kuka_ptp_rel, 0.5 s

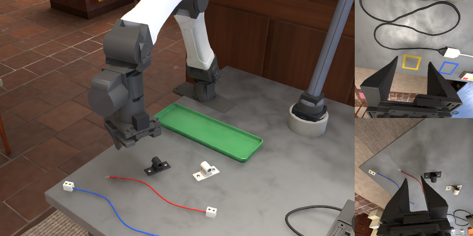R joints 14 25 83 69 89 -62, 431 -240 937, 4 3 -100, -97 24 -3, 33. L joints 1 25 73 82 90 4, 398 293 984, -1 1 -100, -6 100 1, 75. Camera 886 317 1495, -62 -54 -57, -66 75 0

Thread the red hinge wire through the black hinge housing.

R: PTP_REL {A1 3.50, A2 1.47, A3 3.08, A4 -2.94, A5 0.00, A6 -29.11}
R: GRIP(30.4)
